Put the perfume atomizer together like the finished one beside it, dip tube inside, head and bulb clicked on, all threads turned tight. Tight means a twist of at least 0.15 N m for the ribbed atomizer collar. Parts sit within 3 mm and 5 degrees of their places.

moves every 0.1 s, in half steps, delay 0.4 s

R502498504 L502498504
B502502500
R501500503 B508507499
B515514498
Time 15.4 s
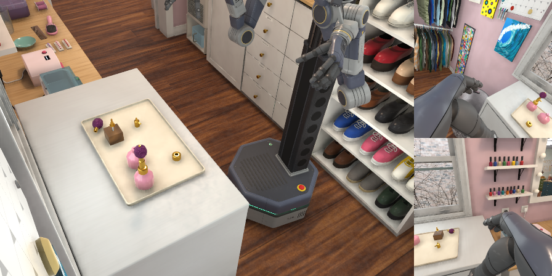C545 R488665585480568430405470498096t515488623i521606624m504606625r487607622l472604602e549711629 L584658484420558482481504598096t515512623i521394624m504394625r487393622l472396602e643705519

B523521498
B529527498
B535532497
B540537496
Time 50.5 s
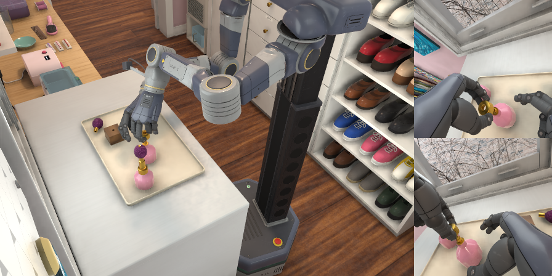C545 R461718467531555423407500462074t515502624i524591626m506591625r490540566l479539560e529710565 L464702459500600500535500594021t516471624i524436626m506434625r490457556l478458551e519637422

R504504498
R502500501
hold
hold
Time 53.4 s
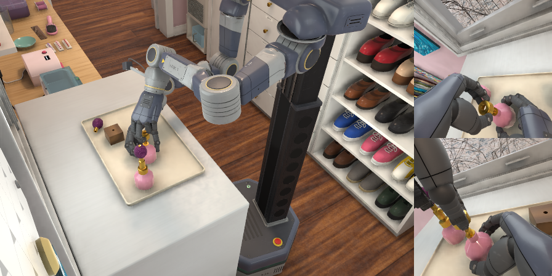C545 R464724460531555423407500463052t515512624i524579625m507579625r490540558l479539553e529710563 L464702459500600500535500594021t515471624i524436625m506434625r490457556l478458551e519637422

R502502501t502522497r499501499l500501499
hold
R502502504
Rr500502499l500501499
hold
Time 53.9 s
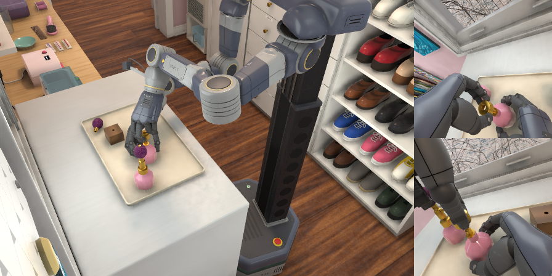C545 R464724460532555423408499462052t515513624i524579625m507579626r490541557l478540552e529710563 L464702459500600500535500594021t515471624i524436625m506434625r490457556l478458551e519637422

hold
Le503520499
Re499500497 Le506548499
Lt504481494i498511496e510570499
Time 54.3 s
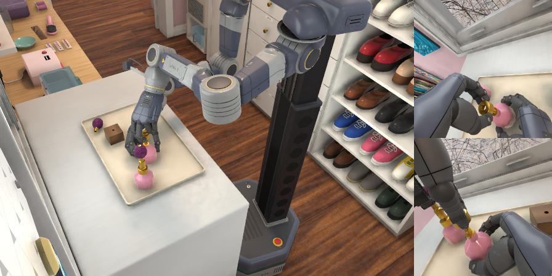C545 R464724460532555423408499462052t516512624i524579625m507579625r490543556l478542551e529710563 L464702459500600500535500594021t515471624i524436625m506434625r490457556l478458551e519637422

Le512578503
L501498503e511570509
Le509568516
Le511568519
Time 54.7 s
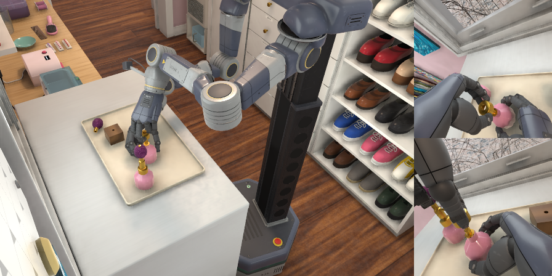C545 R464724460532555423408499462052t517512624i524579625m507579625r490543556l478542550e529710563 L464702459500600500535500594021t515471624i524436625m506434625r490457556l478458551e521647422

R502500501t499522496 Le510560521
Le507538514
hold
Lt501481494i498510497m499508497
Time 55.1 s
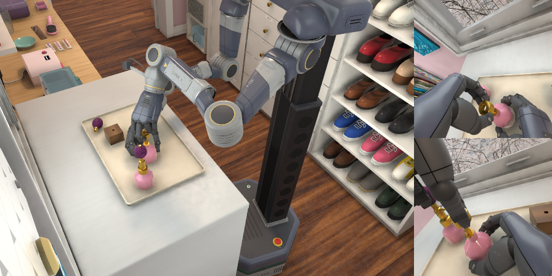C545 R464724460532555423408499462052t517512624i524579625m507579625r490543556l478542550e529710563 L464702459500600500535500594021t517471624i524436625m506435625r490457556l478458551e523662425

hold
hold
hold
L502500501499500502500
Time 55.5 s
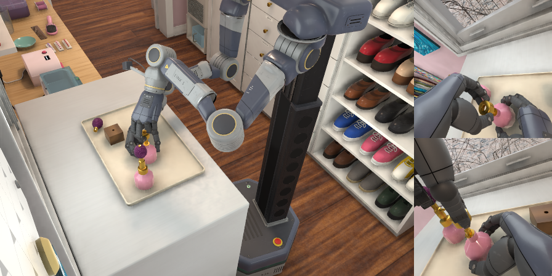C545 R464724460532555423408499462052t516512624i524579625m507579625r490543556l478542550e529710563 L464702459500600500535500594021t517471624i524436625m506435625r490457556l478458551e524667427

L503502499499500504500e502492494
L503506499e501486491
L502508501t501482495e499488494
L502516501e501498498
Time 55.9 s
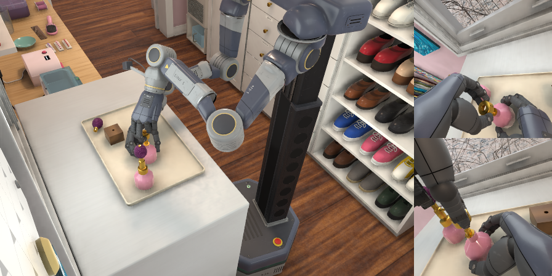C545 R464724460532555423408499462052t516512624i524579625m507579625r490543556l478542550e529710563 L464702459499600500535500594021t516471624i524436625m505435625r490457556l478458551e524667427

L502522501
L502526501
L502524501
L502514504i499509497
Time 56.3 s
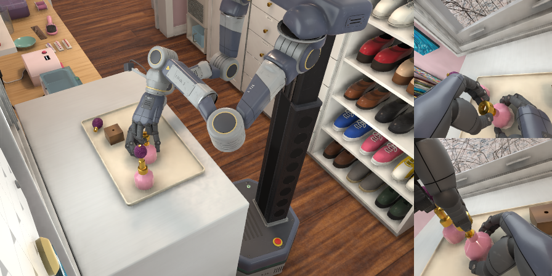C545 R464724460532555423408499462052t516512624i524579625m507579625r490543556l478542550e529710563 L464705459498600500535501594021t515471624i524436625m505435625r490457556l478458551e525665425

L502504504
Rt498522497i499491499 L501502506
hold
L502502501
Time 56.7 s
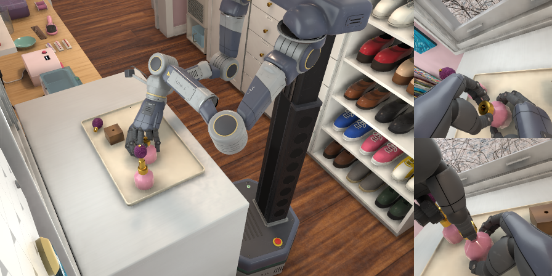C545 R464724460532555423408499462052t516512624i524579625m507579625r490543556l478542550e529710563 L464709459498600500535501594021t515471624i524436625m505435625r490457556l478458551e526667426

L501502498
L501506498
L503508499500502500500
L503508502498520499500
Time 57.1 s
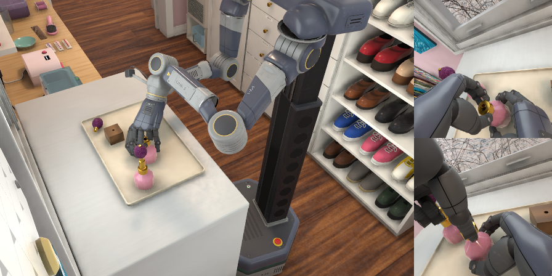C545 R464724460532555423408499462052t516512624i524579625m507579625r490543556l478542550e529710563 L464709459498600500535501594021t515471624i524436625m505435625r490457556l478458551e526668426

L503506502498540499500e524486471
L504506501500562500500
L504506501500580500500
L504506501500592500500
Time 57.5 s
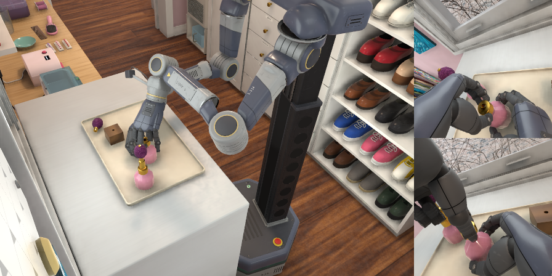C545 R464724460532555423408499462052t516512624i524579625m507579625r490543556l478542550e529710563 L464710459498600500545501589021t515471624i524436625m505435625r490457556l478458551e527667425

L504506501500598500500t500483495m501507498
L506506502500598500500
L506508502500596500500e562460464
L504508501500586500500e542454473
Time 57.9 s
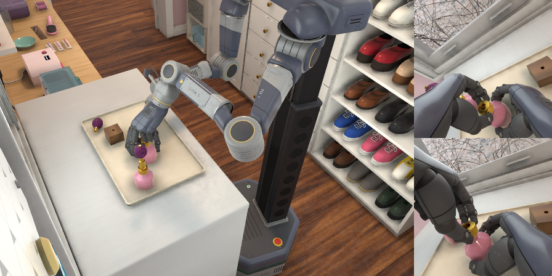C545 R464724460532555423408499462052t516512624i524579625m507579625r490543556l478542550e529710563 L464710459498600501583501555021t516471624i524436625m505435624r490457556l478458551e540663414

L500502500502576501500
L503502499502572501500
L503500499502572501500
L500500500499572502500t496484495
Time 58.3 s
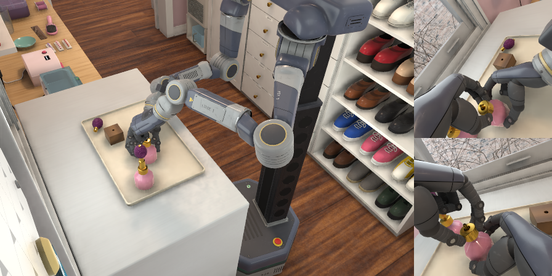C545 R464724460532555423408500462052t516512624i524579625m507579625r490543556l478542550e529710563 L465711459500600501599501488021t516471624i524436625m506434625r490457556l478458551e553655406

L498500499499576502500
L499500497500584500500
L500500500500592500500
L498500499500598500500e420500533
